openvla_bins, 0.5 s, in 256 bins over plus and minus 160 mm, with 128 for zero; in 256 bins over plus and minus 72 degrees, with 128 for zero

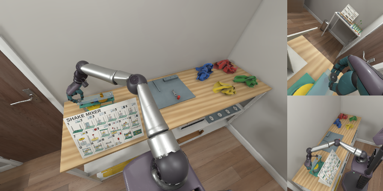R -432 27 780, 0 65 76, -86 39 -33, 22, tips 15 29 125, 23 66 126, 6 66 126, -10 40 66, -21 39 60. Base. Camera 832, 0 -66 -75

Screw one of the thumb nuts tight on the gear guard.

128 128 126 127 187 195 12 128 134 126 128 124 127 127 124 127 128 128 125 129 129 125 128 128 128
